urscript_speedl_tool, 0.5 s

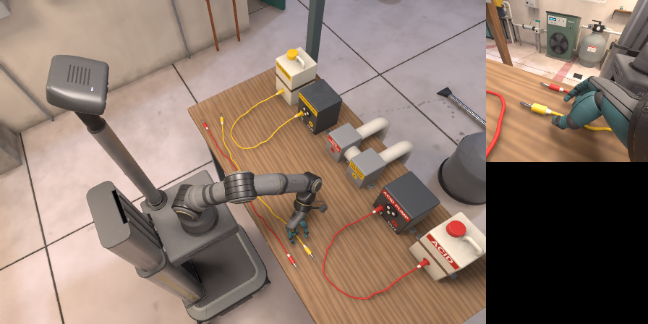R 90 1213 368, 26 81 -52, -90 1 -44, 22, tips 13 15 105, 13 63 105, 5 36 63. Base. Camera 2106, -8 86 50, 100 10 0

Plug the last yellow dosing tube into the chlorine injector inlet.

speedl(in_tool([0.009, -0.008, 0.058, -0.03, 0.02, 0.01]), a=5)
rq_move(224)
set_thumb([0.000, 0.013, 0.000])
set_index([0.000, -0.010, 0.000])
set_middle([0.000, 0.000, 0.000])
set_base([0.000, 0.000, 0.000])
